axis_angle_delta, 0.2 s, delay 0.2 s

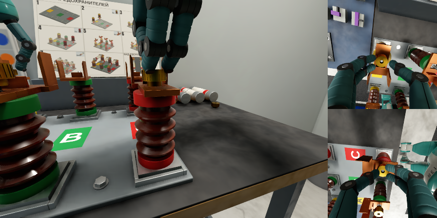R 326 -106 153, 2 -1 -100, -100 3 -2, 12, tips 0 -15 144, 12 14 145, -12 16 145. L 620 136 153, -1 -1 -100, -6 -100 1, 29, tips 0 23 146, 12 -22 146, -12 -23 147. Base. Camera 179 -43 141, 85 -44 -29, -46 -89 0

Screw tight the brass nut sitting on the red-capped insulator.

right position: 0.0 0.0 0.3; rotation: -0.02 0.01 1.00 7.8; gripper: 2.7; thumb: 0.0 -0.9 0.1; index: 0.0 0.8 0.1; middle: 0.0 0.7 0.1
left position: 0.0 0.0 -0.1; gripper: 2.9; thumb: 0.0 -0.1 -0.1; index: 0.0 0.0 0.0; middle: 0.0 0.0 0.0
base: 0.0 0.0 0.0
